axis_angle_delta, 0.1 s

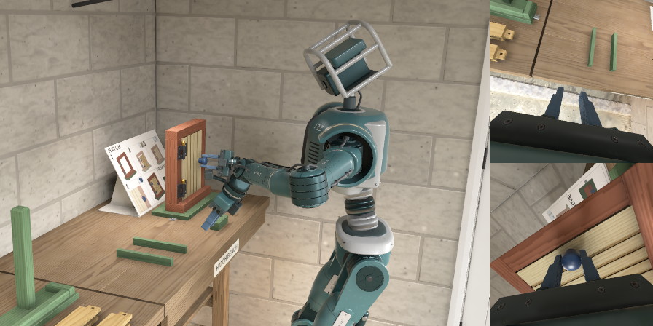R 564 -541 182, 97 -23 0, 7 31 -95, 32. L 427 238 200, 53 -16 -83, -27 -96 1, 30. Base. Camera 201 1813 804, 8 -96 -25, -100 -9 4

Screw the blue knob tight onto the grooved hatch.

right position: 0.1 0.2 0.0; rotation: 0.98 -0.21 0.00 28.4; gripper: 2.4
left position: 0.0 0.0 0.0
base: 0.0 0.0 0.0
